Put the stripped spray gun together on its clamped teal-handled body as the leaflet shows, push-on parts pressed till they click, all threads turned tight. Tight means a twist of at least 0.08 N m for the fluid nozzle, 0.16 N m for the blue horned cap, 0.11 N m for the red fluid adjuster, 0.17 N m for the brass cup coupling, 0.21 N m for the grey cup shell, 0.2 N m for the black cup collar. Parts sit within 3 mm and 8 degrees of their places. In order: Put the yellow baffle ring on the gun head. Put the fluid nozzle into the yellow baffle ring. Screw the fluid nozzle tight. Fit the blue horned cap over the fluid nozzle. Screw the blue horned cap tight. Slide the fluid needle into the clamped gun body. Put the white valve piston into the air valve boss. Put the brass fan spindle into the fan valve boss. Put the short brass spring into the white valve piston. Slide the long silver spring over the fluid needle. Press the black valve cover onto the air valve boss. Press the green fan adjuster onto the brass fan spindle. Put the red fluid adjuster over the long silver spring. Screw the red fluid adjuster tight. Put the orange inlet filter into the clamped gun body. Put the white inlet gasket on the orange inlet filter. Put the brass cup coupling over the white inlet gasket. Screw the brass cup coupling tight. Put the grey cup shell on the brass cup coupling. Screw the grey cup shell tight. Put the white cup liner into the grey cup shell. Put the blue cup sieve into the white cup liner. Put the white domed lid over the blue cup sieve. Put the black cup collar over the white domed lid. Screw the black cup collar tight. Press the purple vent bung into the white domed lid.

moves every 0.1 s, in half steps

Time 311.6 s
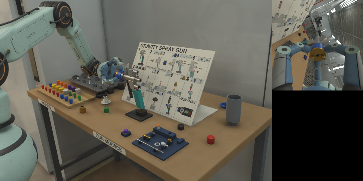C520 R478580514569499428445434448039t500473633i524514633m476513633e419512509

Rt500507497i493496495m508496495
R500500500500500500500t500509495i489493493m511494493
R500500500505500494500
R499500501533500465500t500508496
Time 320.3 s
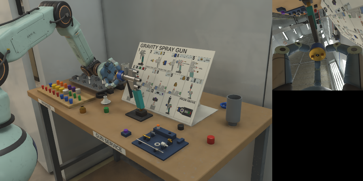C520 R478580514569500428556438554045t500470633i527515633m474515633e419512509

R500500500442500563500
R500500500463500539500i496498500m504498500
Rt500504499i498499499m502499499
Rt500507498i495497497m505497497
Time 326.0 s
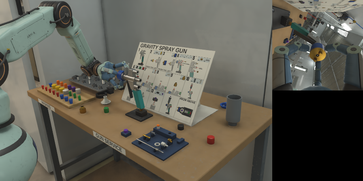C520 R478581514569500428500400501049t500467633i528515634m473517633e419512509

Ri496499499m503497499
Ri497499499
Rt500502499i498499499m501499499
Rt500508497i490494495m510494495
Rt500514493i482490489m518489489
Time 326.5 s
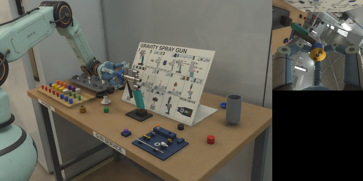C520 R478580514569500428501400501038t500473632i523513633m476514632e419512509

R500500500495500506500t500518490i477487483m523486483
R499500501467500535500t500516491i479488485m521488485
R497500500439500566500t500514492i481489487m520489487
R497500500427500580500t500513493i485488489m520493488
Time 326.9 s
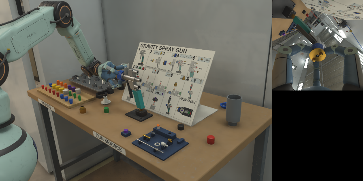C520 R479581514569500428525406525035t500475632i519516632m475509632e419512508

R497498500423500581500t500511494i489486491m519497491
R497498500422500583500t500509495i491487492m517498492
R499500501422500583500t500508495i491488493m514499493
R499500501423500581500t500507496i491490494m512498494
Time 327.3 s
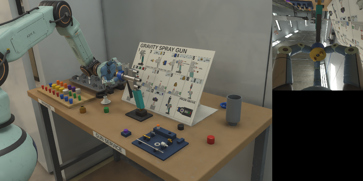C520 R478580514570499428567465566036t500474632i522514632m478511632e419512508

R499500501424502583500i491490494m511498495
R499502501424502583500i491490494m510498495
R499502501423500581500t500506496i491491494
R499500501423500581500i491491494m510498495
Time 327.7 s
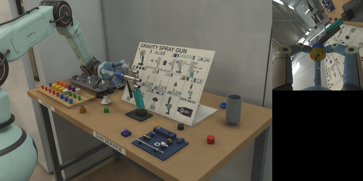C520 R478580514570500428563547562036t500474632i523514632m478512632e419511508

R499500501423500581500
R499500501426500581500
R499500501424500583500t500508496i490491493m510497495
R499500501422500583500
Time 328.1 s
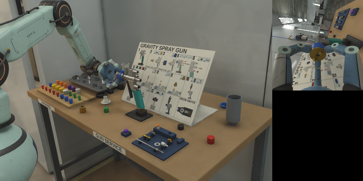C520 R478580514570500429516597517036t500474632i523513632m479513632e419511508

R497500500422500583500i489490493m511496495
R499500501422502583500m511496494
R499500501424502580500
R499498501426500581500
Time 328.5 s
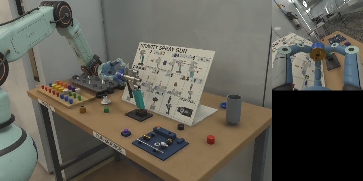C520 R478581514569500428459582460036t500474632i523513632m479513632e419512509

R499498501423500584500
R499498501423500584500
R499498501424500583500
R499498501424500583500
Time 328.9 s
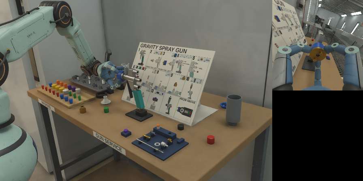C520 R478581514569500428428510431036t500474632i523513632m479513632e419512508

R499498501423500581500t500506497i492492495m508497496
R499498501423500581500t500502499i497497499m503499499
R499498501435500571500t500499500i501500500m499501500
R500500503489500512500t500497500i503502500m498502500
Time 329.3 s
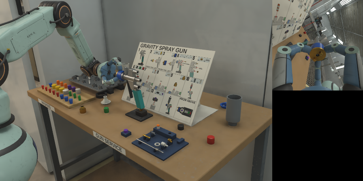C520 R478580514569500428445436447037t500473632i523513633m477513632e419512509

R500500503547500450500t500495500i505503501m496503500
R500500500576500420500t500494501i505503502m495502501
R500500500580498413500t500497501i502501501m495501501
R500500500577500416500m498500501
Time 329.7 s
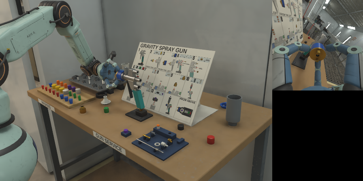C520 R478580514570500428428497430049t500467633i528516634m473516633e419512509

R500500500578500414500
R500500500578500414500
R500500500578498414500
R500500500581498414500
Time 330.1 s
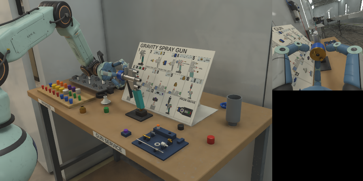C520 R478580514570499428453575454049t500468633i528516634m472516633e419512509

R500500500580500416500
R500500500577500416500
R500500500578500414500
R500500500580500416500
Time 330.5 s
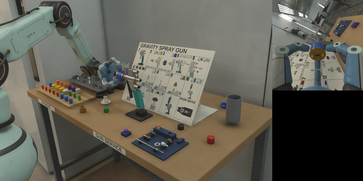C520 R478580514570499428512599511049t500468633i528516634m472516633e419512509

R500500500580500416500
R500500500577500416500
R500500500578500414500
R500500500580498416500
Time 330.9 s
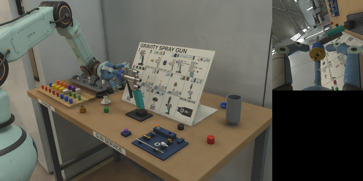C520 R478580514569499428562550560049t500468633i528516634m472516633e419512509

R501500499580498416500
R500500500577500416500
R500500500578500414500
R500500500578500417500
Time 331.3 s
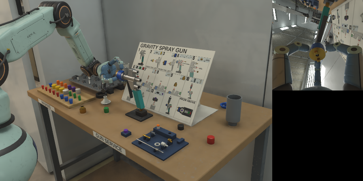C520 R478581514569499428567466566049t500468633i528516634m472516633e419512509

R500500500580498416500
R500500500578498414500
R500500500578500414500t500505499i496498499m504498499
R500500500580500416500
